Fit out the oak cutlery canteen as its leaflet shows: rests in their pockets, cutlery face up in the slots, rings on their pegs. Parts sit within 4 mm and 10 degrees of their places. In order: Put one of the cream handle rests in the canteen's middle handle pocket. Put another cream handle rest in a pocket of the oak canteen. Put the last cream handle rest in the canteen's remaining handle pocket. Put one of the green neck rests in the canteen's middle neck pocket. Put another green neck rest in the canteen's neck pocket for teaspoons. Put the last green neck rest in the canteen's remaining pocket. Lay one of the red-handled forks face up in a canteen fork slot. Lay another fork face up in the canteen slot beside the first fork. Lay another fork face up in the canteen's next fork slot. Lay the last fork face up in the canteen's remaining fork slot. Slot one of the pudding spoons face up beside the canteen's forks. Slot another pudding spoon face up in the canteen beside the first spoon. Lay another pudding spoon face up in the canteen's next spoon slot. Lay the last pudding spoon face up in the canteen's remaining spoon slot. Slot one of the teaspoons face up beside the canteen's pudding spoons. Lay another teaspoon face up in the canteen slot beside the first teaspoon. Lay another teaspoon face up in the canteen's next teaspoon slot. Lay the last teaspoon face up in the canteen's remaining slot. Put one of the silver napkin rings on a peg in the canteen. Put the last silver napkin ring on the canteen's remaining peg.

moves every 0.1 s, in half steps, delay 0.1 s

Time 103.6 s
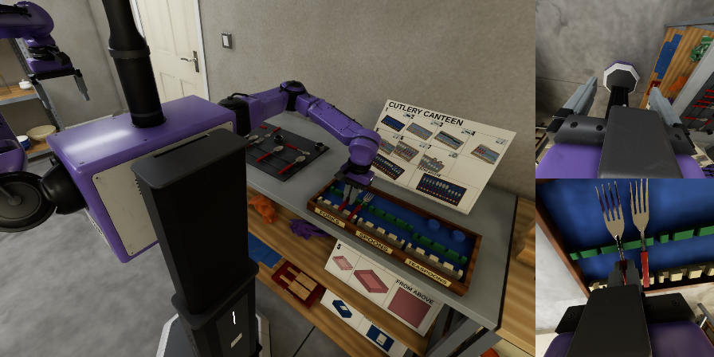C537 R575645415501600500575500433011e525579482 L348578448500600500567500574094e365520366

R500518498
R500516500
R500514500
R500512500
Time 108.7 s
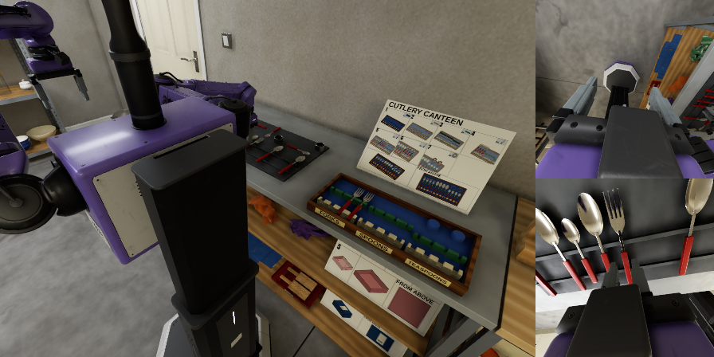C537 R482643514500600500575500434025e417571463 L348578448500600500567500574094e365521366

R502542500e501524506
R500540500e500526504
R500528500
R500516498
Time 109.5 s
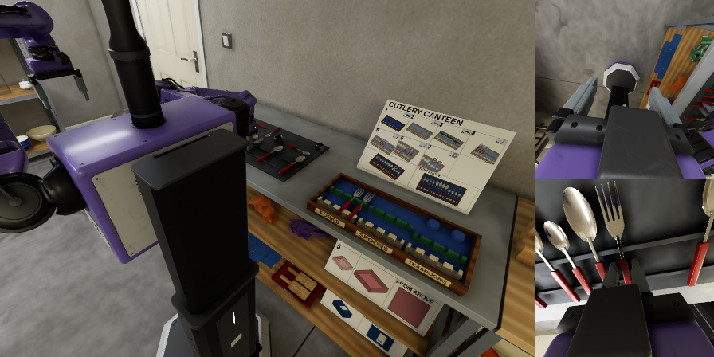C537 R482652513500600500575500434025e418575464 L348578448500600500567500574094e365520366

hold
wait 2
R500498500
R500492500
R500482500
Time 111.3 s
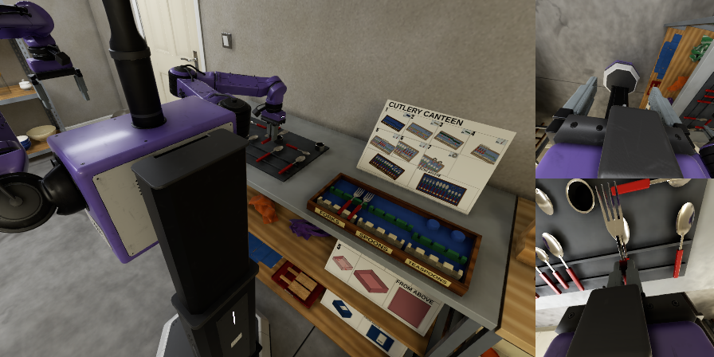C537 R513634501499600500576500434011e433568481 L348578448500600500567500574094e365520366

R607500406e593518558
R598500399e600520552
R591498392e603520545
R584498386500502498500e613522538
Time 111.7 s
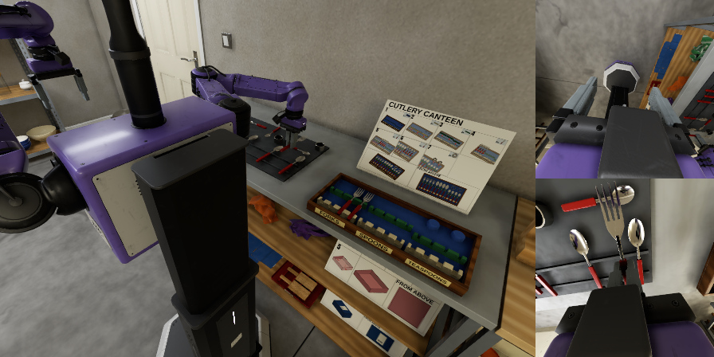C537 R532634485499600500576500435011e449571491 L348578448500600500567500574094e365520366

R578500383e616522532
R573500377e621524525
R569500376e630520514
R565500374e635518504
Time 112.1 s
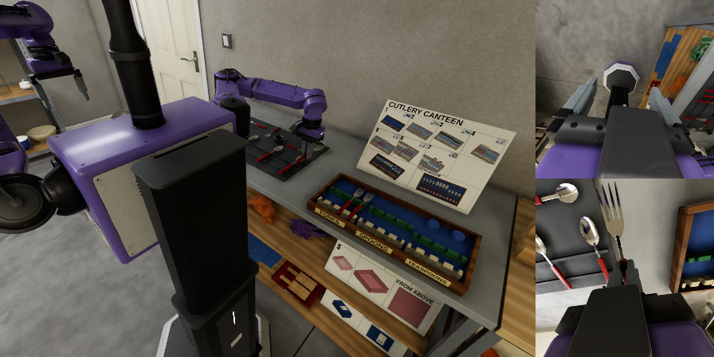C537 R546634465500600500575500434011e469575498 L348578448500600500567500574094e365520366

R565500374e640512491
R563502373e643510479
R563508373e643514465
R561518377
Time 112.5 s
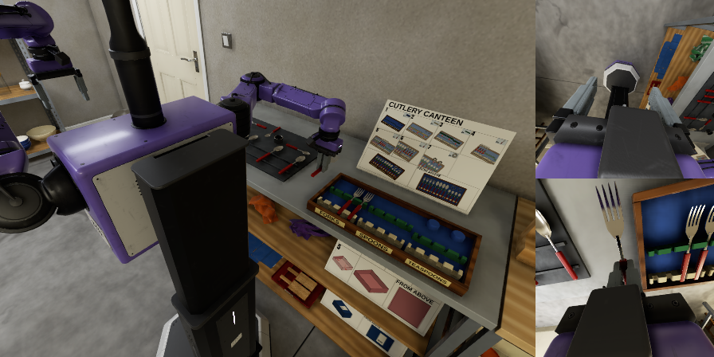C537 R557634444500600500575500434011e493577497 L348578448500600500567500574094e365520366

R553532396
R543546417
R527548449
R513542474
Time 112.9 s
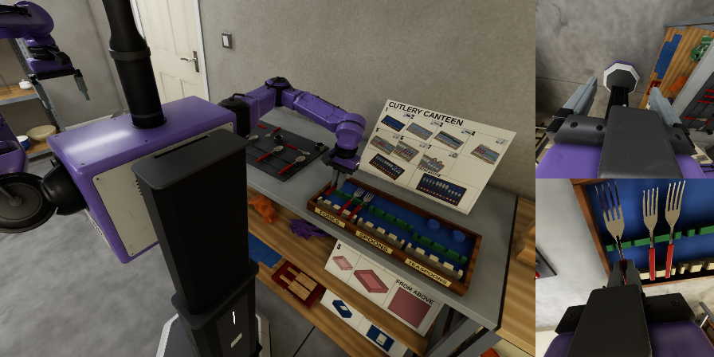C537 R567639424500600500575500434011e514579490 L348578448500600500567500574094e365520366

R505526493
R500512500500500500500
hold
hold
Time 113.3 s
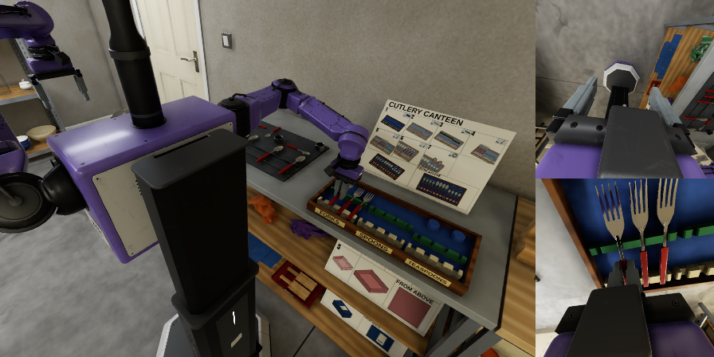C537 R569644421500600500575500434011e518579487 L348578448500600500567500574094e365520366

R500500500
hold
R500506500
R500514500
R500518500
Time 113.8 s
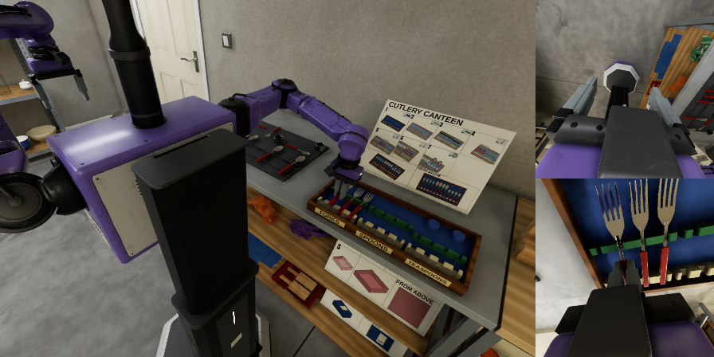C537 R569644421500600500575500434011e518579487 L348578448500600500567500574094e365520366

R500518500
R500516500
R498516500
R500514500
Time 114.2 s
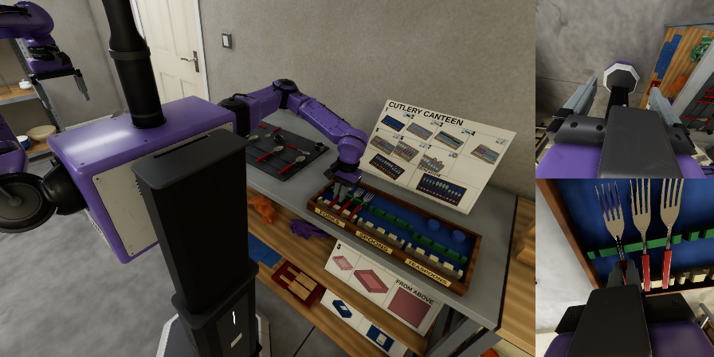C537 R569647421500600500575500434011e518579487 L348578448500600500567500574094e365520366

R500510500
hold
hold
hold
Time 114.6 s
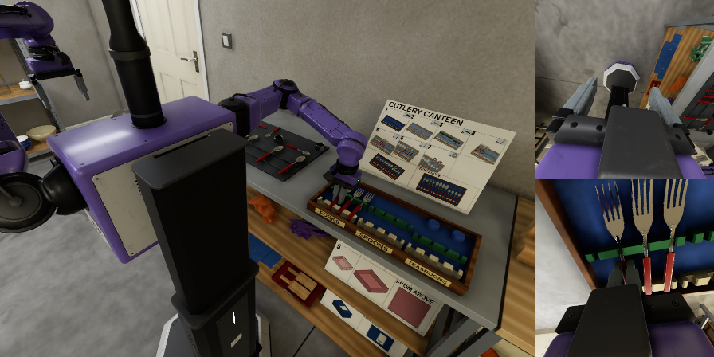C537 R569649421500600500575500434011e519579487 L348578448500600500567500574094e365520366

R500500500500500500514
hold
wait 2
R500498498
R500492498
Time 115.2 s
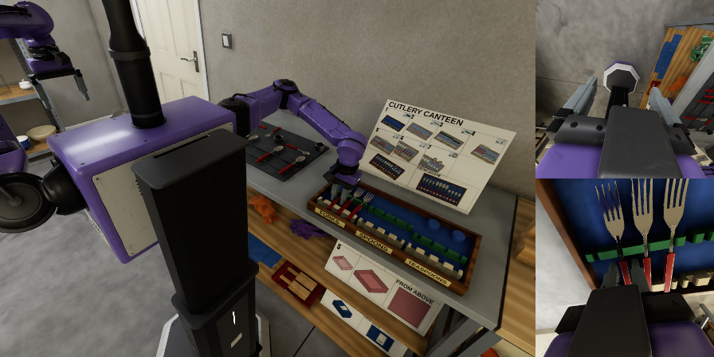C537 R569649421500600500575500434025e519579487 L348578448500600500567500574094e365520366

R500482498
R500470500
R493458513
R484446534
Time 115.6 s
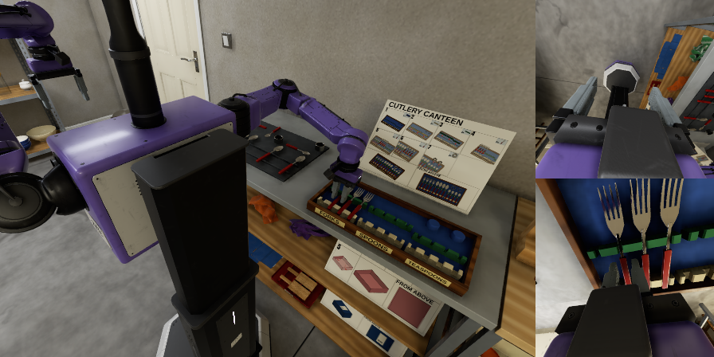C537 R569646421500600500575500434025e518579487 L348578448500600500567500574094e365520366

R469450566
R454464595
R446484614
R441494623500500502500
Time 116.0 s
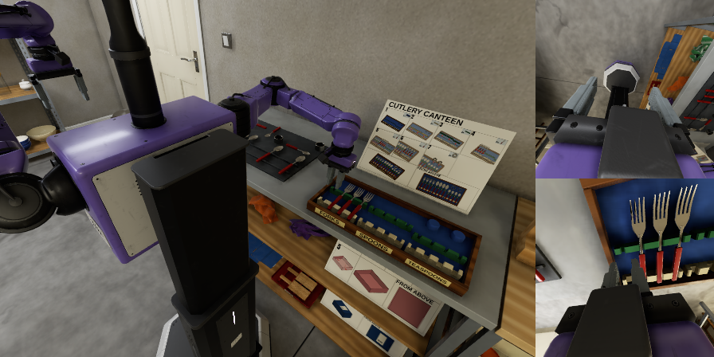C537 R563638433500600500575499434025e508578492 L348578448500600500567500574094e365520366

R441500625e364488529
R439500625e365490516
R437500623e370490504
R433500622
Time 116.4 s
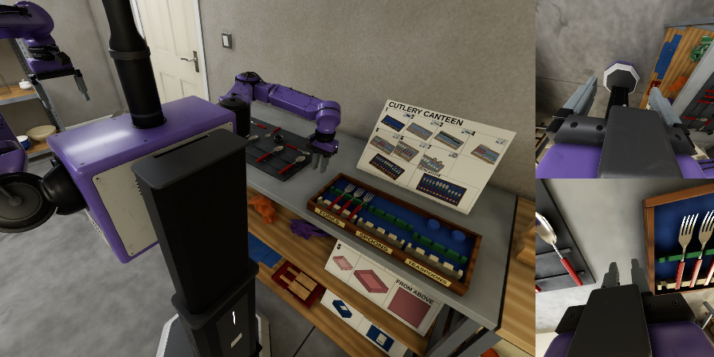C537 R553638454500600499575499434025e485577498 L348578448500600500567500574094e365520366

R428500620
R424500617e381478477
R417500611e386480468
R413500606500498500500e387480460
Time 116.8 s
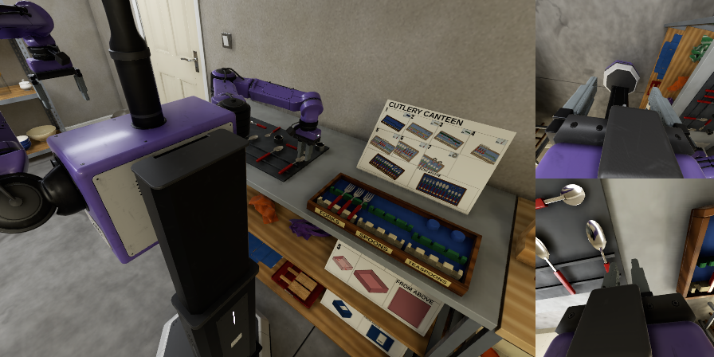C537 R541638474500600499575500434025e463574496 L348578448500600500567500574094e365520366

R408502602e399480455
R404500599e406482450
R400500595e414484447
R397500591e420484444
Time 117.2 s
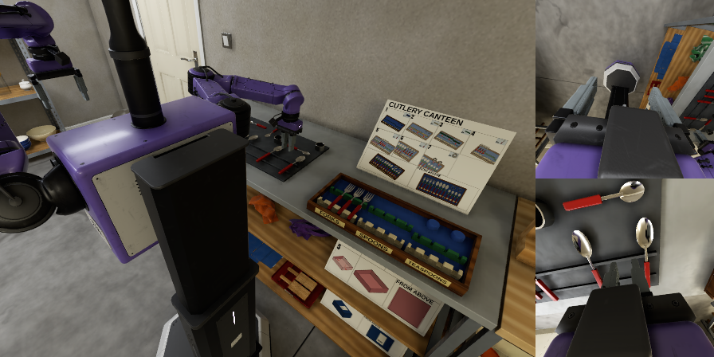C537 R527638490500600499575499434025e444571489 L348578448500600500567500574094e365520366

R395500588e432482445
R392500584e438482444
R390500582e442484444
R388500578e452488449
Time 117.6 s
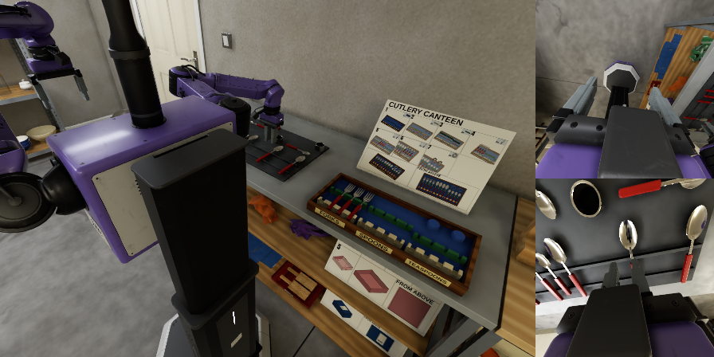C537 R507638507500600499575499434025e431568479 L348578448500600500567500574094e365520366

R386500577e459488452
R383498573e465488455
R383500573e472492463
R383500571502498500500e476492466
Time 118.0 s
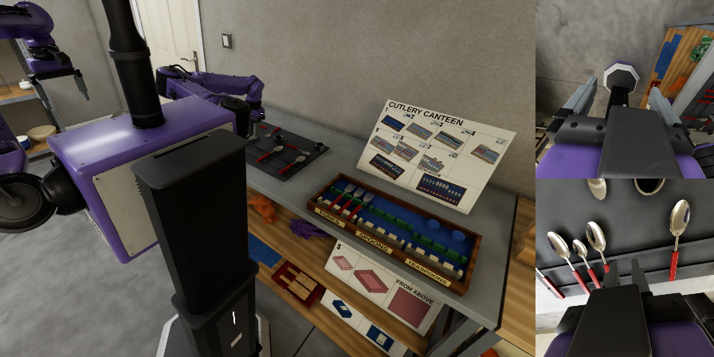C537 R489638519500600499575499434025e423566471 L348578448500600500567500574094e365520366

R383500571e483498476
R383500571e488500483
R383500571e495504494
R383504571e500504502
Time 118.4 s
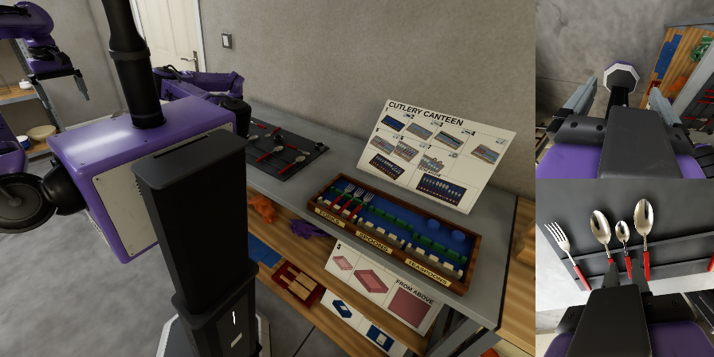C537 R467638533501600499576499435025e420566466 L348578448500600500567500574094e365520366

R391510568e505508510
R402516561e507512513
R426522546e507516513
R453526529e505518510
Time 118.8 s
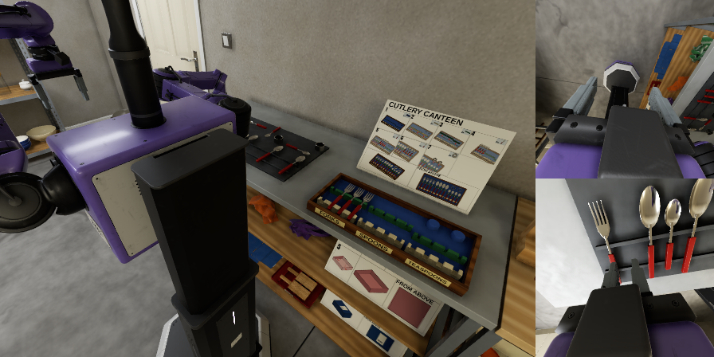C537 R448640544501600499576499435025e420567467 L348578448500600500567500574094e365520366

R478520516
R491512507
hold
hold
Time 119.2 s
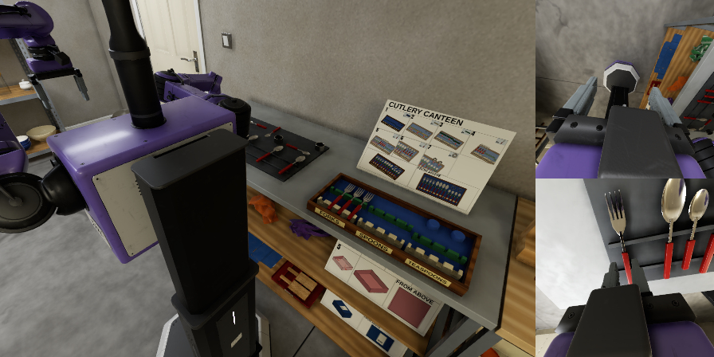C537 R443643547500600500576499435025e421569468 L348578448500600500567500574094e365520366

hold
R502510496
R503522494500502500500
R503536494
R502542498
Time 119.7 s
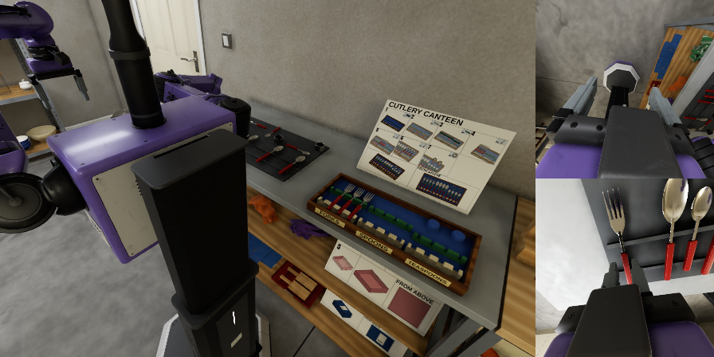C537 R443645547500600500576500435025e421570468 L348578448500600500567500574094e365520366

R500538500
R500528500
hold
R500506498
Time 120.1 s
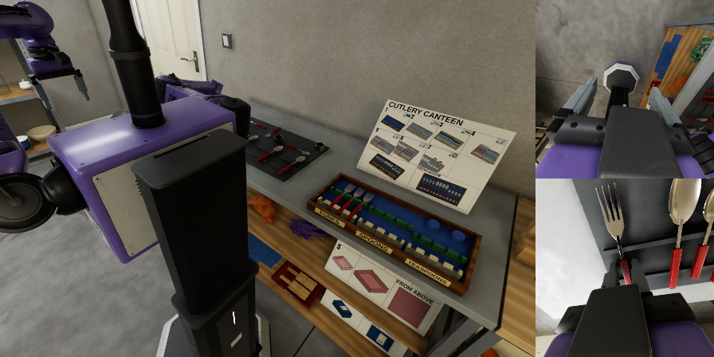C537 R443651546500600500575500434025e421573469 L348578448500600500567500574094e365520366

R500500500
hold
hold
R500500500500500500475
hold
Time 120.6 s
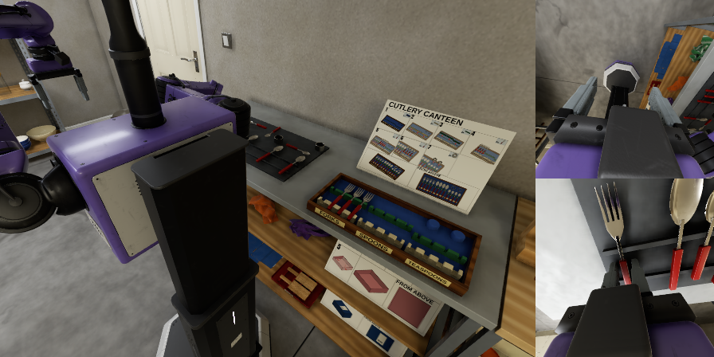C537 R444652546500600500575500434025e421573469 L348578448500600500567500574094e365520366

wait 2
R500496500e498504496
R500488500e498500496
R500474500e498492496
R500460500e497480492
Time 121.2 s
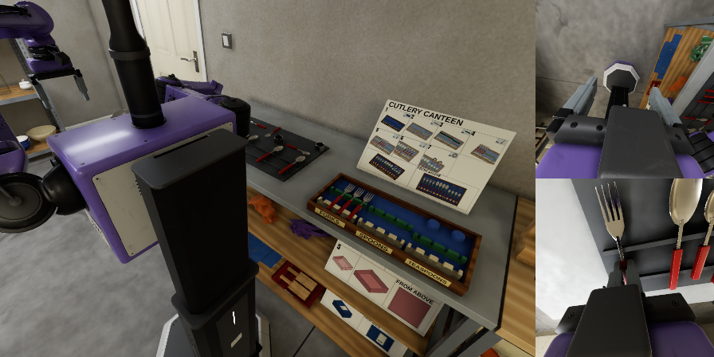C537 R444651546500600500575500434011e421574469 L348578448500600500567500574094e365520366

R511448493e497470492
R534440478e495466487
R564446459e492464481
R592462442e490476479
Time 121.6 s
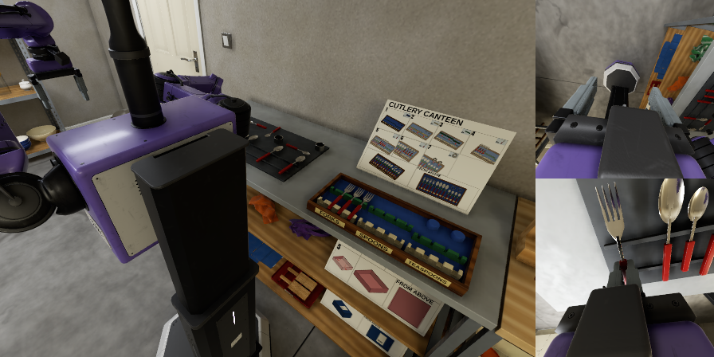C537 R445644545500600500575500434011e420569467 L348578448500600500567500574094e365520366

R609482430e495484488
R619494425e500494498
R621500425e505496506
R621500425e507500511
